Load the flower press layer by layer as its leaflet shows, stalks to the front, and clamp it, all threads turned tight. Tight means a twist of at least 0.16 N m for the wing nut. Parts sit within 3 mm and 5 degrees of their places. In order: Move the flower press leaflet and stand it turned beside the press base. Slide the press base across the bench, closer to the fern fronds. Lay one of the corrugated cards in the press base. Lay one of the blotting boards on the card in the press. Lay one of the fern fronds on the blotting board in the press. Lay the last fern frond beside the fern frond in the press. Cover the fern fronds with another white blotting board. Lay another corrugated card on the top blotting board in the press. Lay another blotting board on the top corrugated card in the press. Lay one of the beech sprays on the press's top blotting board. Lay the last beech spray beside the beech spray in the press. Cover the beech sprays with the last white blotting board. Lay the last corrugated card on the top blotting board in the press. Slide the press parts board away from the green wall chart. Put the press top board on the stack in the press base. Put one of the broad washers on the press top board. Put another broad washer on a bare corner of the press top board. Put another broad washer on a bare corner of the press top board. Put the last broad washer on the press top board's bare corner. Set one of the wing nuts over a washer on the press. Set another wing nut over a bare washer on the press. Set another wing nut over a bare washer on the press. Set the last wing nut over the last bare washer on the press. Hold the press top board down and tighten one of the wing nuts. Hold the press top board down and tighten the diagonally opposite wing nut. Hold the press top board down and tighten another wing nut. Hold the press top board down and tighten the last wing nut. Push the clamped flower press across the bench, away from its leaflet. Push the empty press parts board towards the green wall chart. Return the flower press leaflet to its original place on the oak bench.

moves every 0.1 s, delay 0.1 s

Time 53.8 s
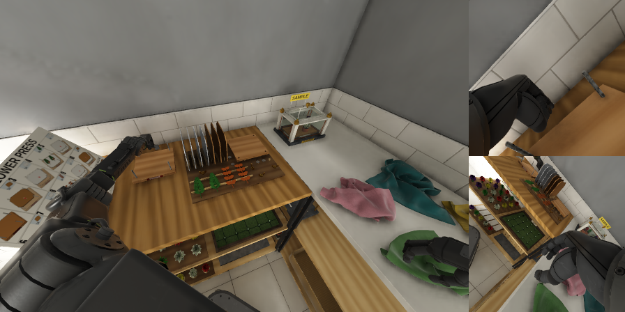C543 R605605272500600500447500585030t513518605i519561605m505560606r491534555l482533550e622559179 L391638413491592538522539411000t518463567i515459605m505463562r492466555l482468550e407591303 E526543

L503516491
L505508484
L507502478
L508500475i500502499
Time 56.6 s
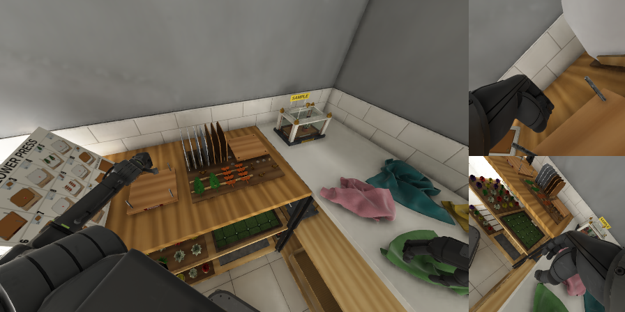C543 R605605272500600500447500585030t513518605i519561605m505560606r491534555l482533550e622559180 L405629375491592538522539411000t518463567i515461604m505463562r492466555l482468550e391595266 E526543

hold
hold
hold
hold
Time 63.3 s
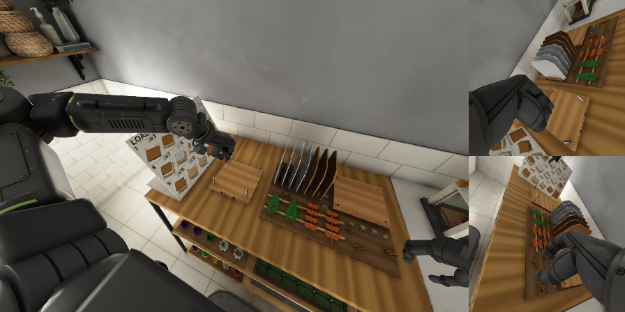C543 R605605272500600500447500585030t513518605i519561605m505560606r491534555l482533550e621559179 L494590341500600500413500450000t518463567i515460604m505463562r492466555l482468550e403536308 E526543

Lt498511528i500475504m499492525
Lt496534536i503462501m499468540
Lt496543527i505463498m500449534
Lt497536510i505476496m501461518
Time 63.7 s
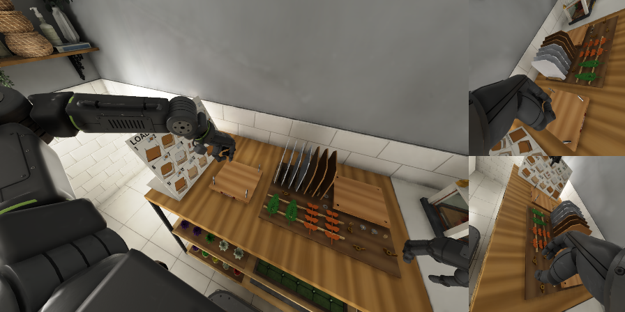C543 R605605272500600500447500585030t513518605i519561605m505560606r491534555l482533550e621559179 L494590341500600500413500450030t515480601i515429608m504447597r492466555l482468550e403536308 E526543

Lt498521499i504487497m501477502l501499500
Li502494498m501490499
hold
hold
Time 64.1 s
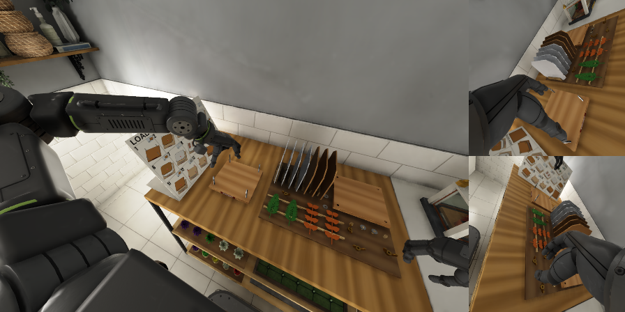C543 R605605272500600500447500585030t513518605i519561605m505560606r491534555l482533550e621559179 L494590341500600500413500450081t513509604i520414605m505413605r492466555l482467550e403536308 E526543

L499493499t500495501i500503500m500506500
L499486499t500489501i500509500m500512500
L499473499t500485501i500509500m500512500
L500464499t500488500i500506499m500512500
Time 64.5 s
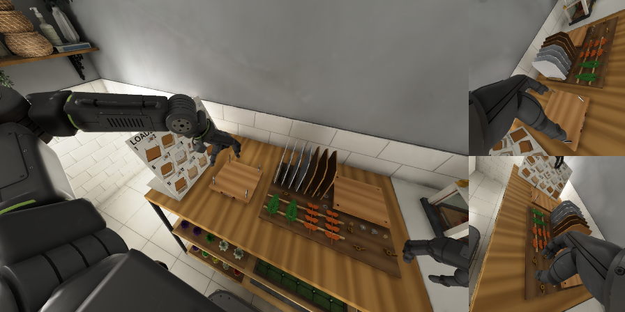C543 R605605272500600500447500585030t513518605i519561605m505560606r491534555l482533550e621559179 L494587341500600500413500450070t513502605i520421607m505419605r492466555l482467550e402535307 E526543

L500457499t500489500i500507499m500512500
L500456499t500488500i500510500m500512500
L499464499t500487500i500511500m500512500
L499475499t500489500i500511500m500512500
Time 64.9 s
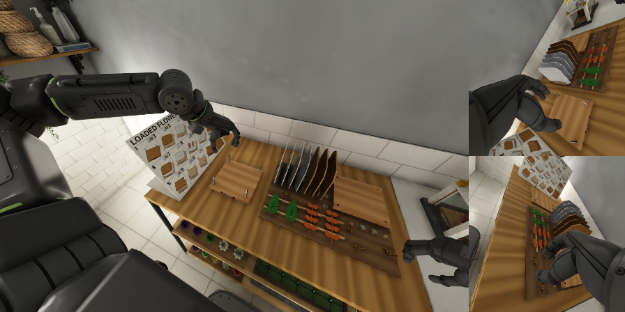C543 R605605272500600500447500585030t513518605i519561605m505560606r491534555l482533550e621559179 L494572341500600500413500450043t513488605i520431606m505434605r492466555l482467550e403530306 E526543

L499486499t500490500i500512500m500511500
Lt500497500i500506500m500505500
Lt500496500i500506500m500503500
Lt500496499i500503499m500502499
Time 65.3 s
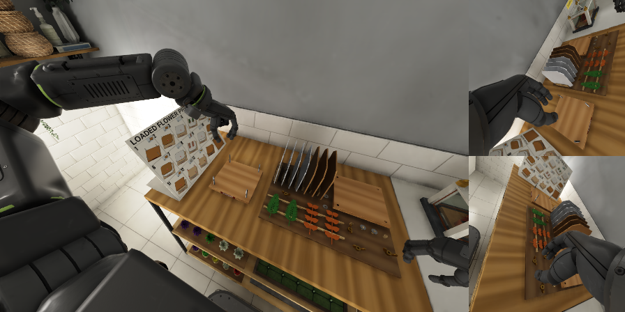C543 R605605272500600500447500585030t513518605i519561605m505560606r491534555l482533550e621559179 L494567341500600500413500450022t513478605i520443606m505445605r492466555l482467550e403529306 E526543

Lt501486496i499508498m500507498r500500498l500500498
Lt500498500i500502500m500501500r500500501l500501500
L498499501t501492498i500505499m500504499r500500499l500500499
L494497505501499498500t500506502i501498501m500497501r500500501l500500501
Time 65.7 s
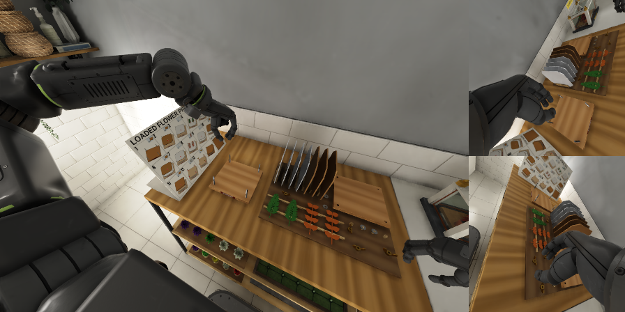C543 R605605272500600500447500585030t513518605i519561605m505560606r491534555l482533550e621559179 L494567341500600500413500450009t513470603i519448605m505449604r492466555l482467550e403529306 E526543

L488494511502497497500
L480491518503495495500e487511491
L473489524504494493500e484514487
L467487529505493491500e481520485
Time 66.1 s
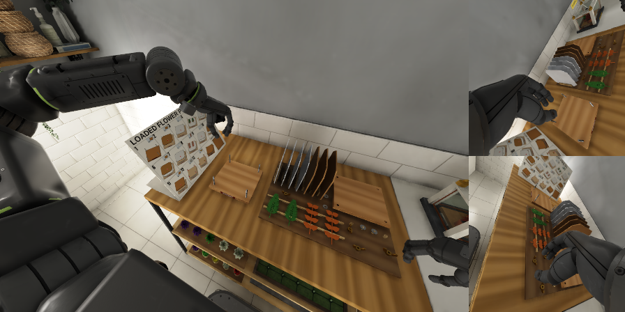C543 R605605272500600500447500585030t513518605i519561605m505560606r491534555l482533550e621559179 L490565346504600503415505447015t513475605i520447605m505447605r492466555l482467550e399533303 E526543

L461488533506492490500e480526484
L458490535506492488500e481532485
L457495536506493486500e484538487
L459501537506494485500
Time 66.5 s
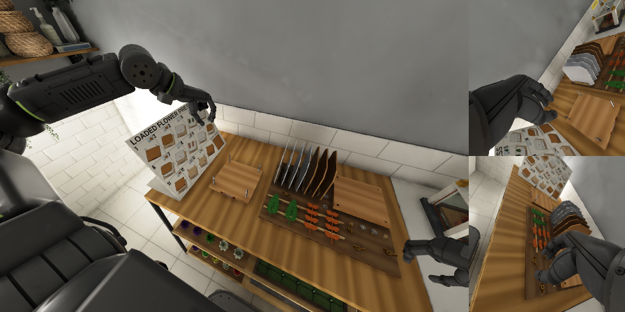C543 R605605272500600500447500585030t513518605i519561605m505560606r491534555l482533550e621559179 L476561358518598510423520440016t513475605i520447605m505447605r492466555l482467550e392544297 E526543

Re500500502 L466507537506496484500e495552497
L478513537506499484500e504555506
L495518536507502484500e514556514
L515520535508506485500e525555523
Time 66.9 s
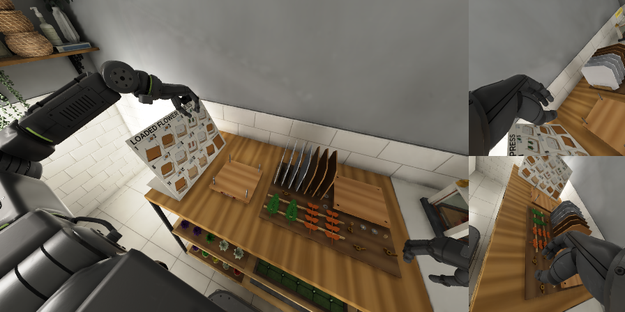C543 R605605272500600500447500585030t513518605i519561605m505560606r491534555l482533550e622558179 L466564372537591518431540440016t513475605i520447605m505447605r492466555l482467550e392564298 E526543

L537519533509510487500e535547531
L559513529511513489500e547540539
L579506524512516492500e557529544
L597501516512519495500e567516548
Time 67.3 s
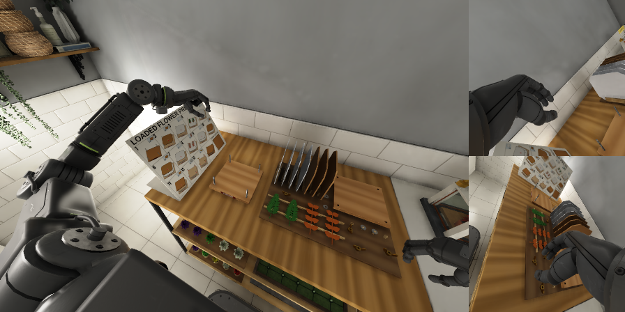C543 R605605272500600500447500585030t513518605i519561605m505560606r491534555l482533550e622559179 L481570384553582521432556454016t513475605i520447605m505447605r492466555l482467550e408579311 E526543

L613499505511522501500e578503549
L625498492511525507500e588490546
L629494477512527512500e594476540
L625488465515526517500e594463530
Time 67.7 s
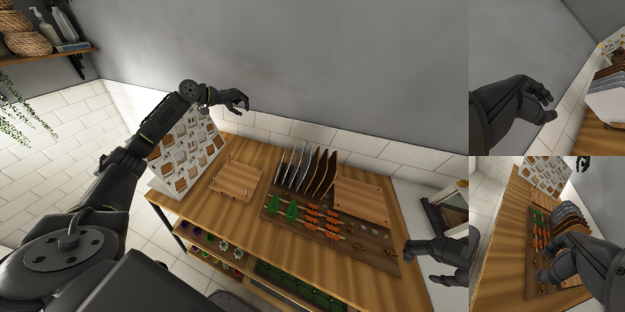C543 R605605272500600500447500585030t513518605i519561605m505560606r491534555l482533550e621559179 L521571386556581515421558482016t513475605i520447605m505447605r492466555l482467550e438577328 E526543

L613482457519524519500e590455519
L597479454522522521500e583448508
L579478455523519521500e573446499
L563478459523515520500e562448491
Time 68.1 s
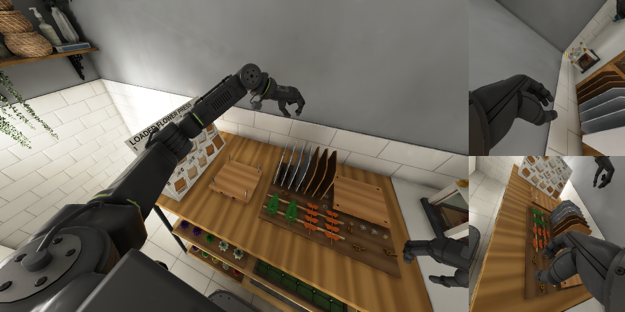C543 R605605271500600500447500585030t513518605i519561605m505560606r491534555l482533550e621559179 L560565372540590519409537520016t513475605i520447605m505447605r492466555l482467550e467560332 E526543

L548479466522512517500e553455487
L536481473520509514500e542462485
L525485479517506511500e531471486
L516489485512504508500e521479488
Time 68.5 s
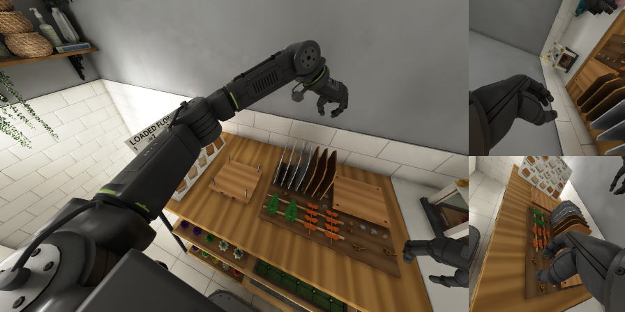C543 R605605272500600500447500585030t513518605i519561605m505560606r491534555l482533550e621559179 L577559361525589538409509539016t513475605i520447605m505447605r492466555l482467550e483545328 E526543

L508492491508502505500
hold
hold
hold
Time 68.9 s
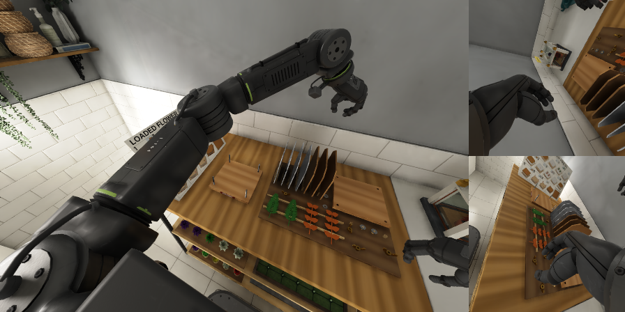C543 R605605272500600500447500585030t513518605i519561605m505560606r491534555l482533550e621559179 L581556359521587545409500542016t513475605i520447605m505447605r492466555l482467550e486542326 E526543

hold
hold
L498499499
L497499499
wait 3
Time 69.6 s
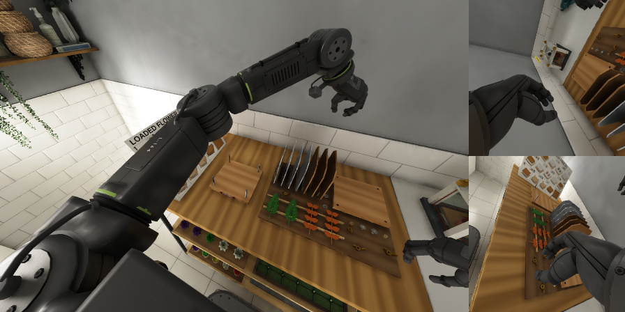C543 R605605272500600500447500585030t513518605i519561605m505560606r491534555l482533550e621559179 L580556359521587545409500542016t513475605i520447605m505447605r492466555l482467550e486542326 E526543

L499500499
L499507499
L498516499
L498530499
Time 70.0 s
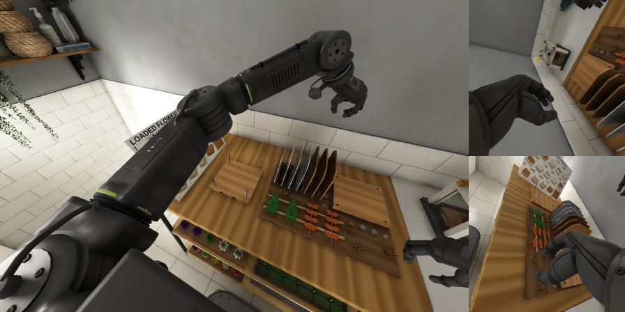C543 R605605272500600500447500585030t513518605i519561605m505560606r491534555l482533550e621559179 L581558358521587545409500542016t513475605i520447605m505447605r492466555l482467550e485543327 E526543

L497544500
L498557500
L498564499e492533505
L498563499
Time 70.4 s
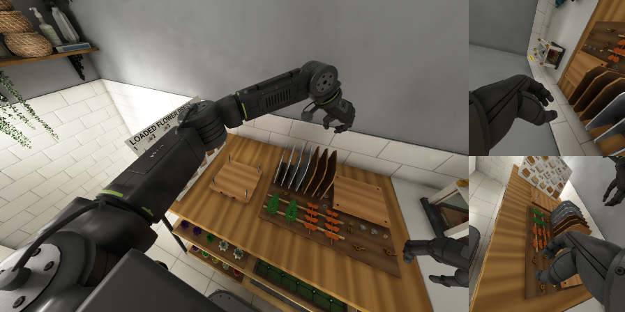C543 R605605272500600500447500585030t513518605i519561605m505560606r491534555l482533550e621559179 L580577359521587545409500542016t513475605i520447605m505447605r492466555l482467550e482554329 E526543

L498557499
L498543499
L498529499
L498515499
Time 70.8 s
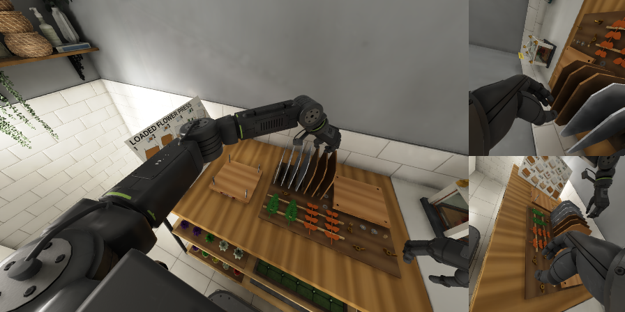C543 R605605272500600500447500585030t513518605i519561605m505560606r491534555l482533550e621559179 L580594358521587545409500542016t513475605i520447605m505447605r492466555l482467550e480563329 E526543

hold
L499501499
hold
hold
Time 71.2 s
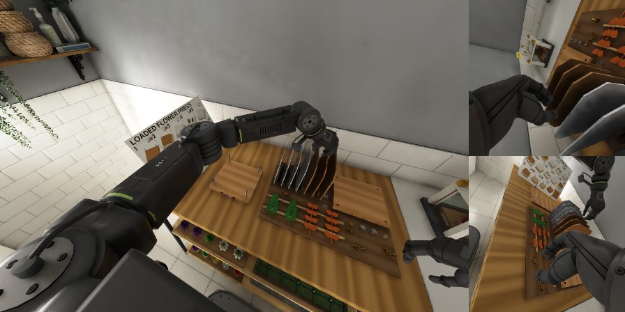C543 R605605272500600500447500585030t513518605i519561605m505560606r491534555l482533550e621559179 L580596358521587545409500542016t513475605i520447605m505447605r492466555l482467550e480564329 E526543

L498503499
L498508500
L498514500
L499517500499501500500
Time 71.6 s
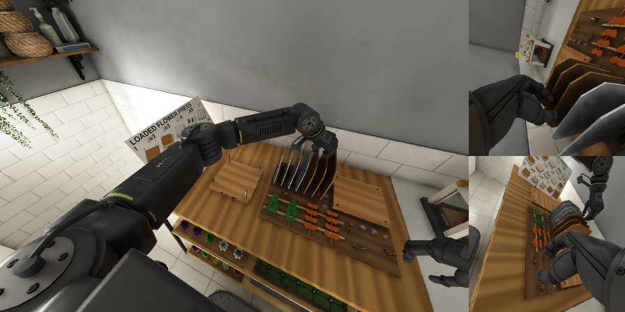C543 R605605272500600500447500585030t513518605i519561605m505560606r491534555l482533550e621559179 L580599359521587545409500542016t513475605i520447605m505447605r492466555l482467550e480565329 E526543

L499516500
L499513500
hold
L498503499
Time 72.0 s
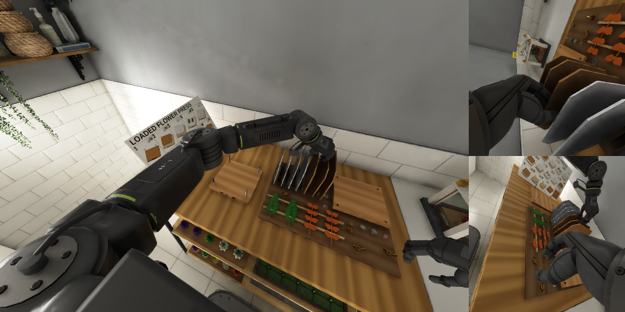C543 R605605272500600500447500585030t513518605i519561605m505560606r491534555l482533550e621559179 L580604359521587544410500543016t513475605i520447605m505447605r492466555l482467550e481568328 E526543

hold
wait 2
Lt500494500i500506500m500505500
hold
Lt500494500i500506500m500505500
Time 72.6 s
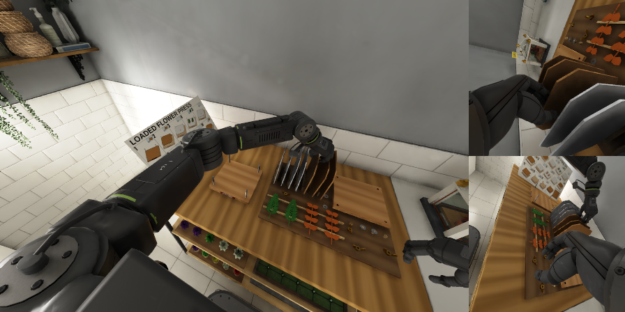C543 R605605272500600500447500585030t513518605i519561605m505560606r491534555l482533550e621559179 L580604359521587544410500543011t513473605i520449606m505449605r492466555l482467550e480568328 E526543

Lt500494500i500506500m500505500
Lt500495500i500506500m500505500
Lt500494499m500505500
Lt500494498i499504498m500501499
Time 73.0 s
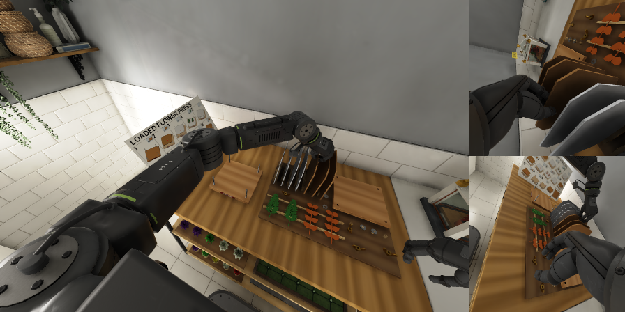C543 R605605272500600500447500585030t513518605i519561605m505560606r491534555l482533550e621559179 L580604359521587544410500543001t513468605i521455606m506454606r492466555l482467550e480568328 E526543

Lt501486495i498507497m499504497r500500498l500500498
Lt502479490i497510495m499507495
Lt502478490i496512495m499509495r500500497l501500498
Ll501499498
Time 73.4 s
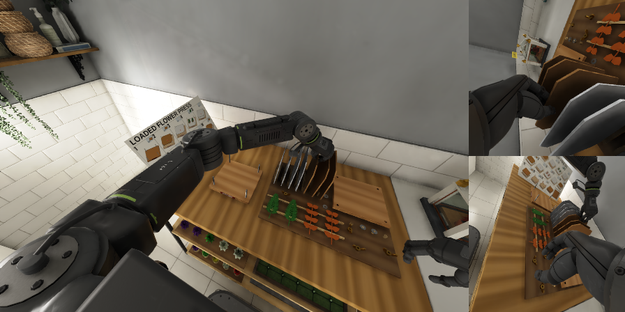C543 R605605272500600500447500585030t513518605i519561605m505560606r491534555l482533550e621559179 L580604359521587544410500543000t513466605i521455606m505455605r492466554l482467549e480568328 E526543

Lr500500498
Li498513495r500500498l500500498
Lt503479491r500500498l500500498
hold
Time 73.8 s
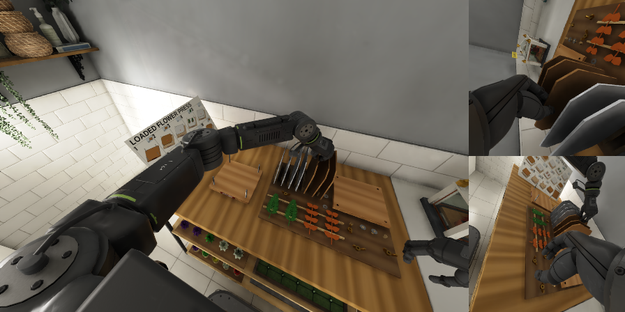C543 R605605272500600500447500585030t513518605i519561605m505560606r491534555l482533550e621559179 L580604359521587544410500543000t512466604i520455606m505455605r492466551l482467546e480568328 E526543

Lr500500498l500500498
L498497500
L498492500
L499479500r500499498l500499499
L499464499e503479502
